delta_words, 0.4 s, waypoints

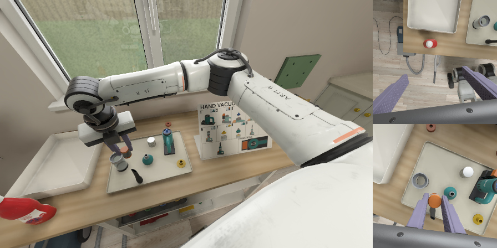R -230 384 273, -11 98 19, 87 0 49, 30. L -455 199 42, 0 100 0, 88 0 48, 128. Base. Head -28 43. Camera 1208, 0 68 73, 100 0 0

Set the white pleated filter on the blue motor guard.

R right 99 up 30 away 106 tipaway 0 close 2 L right 0 tipaway 0
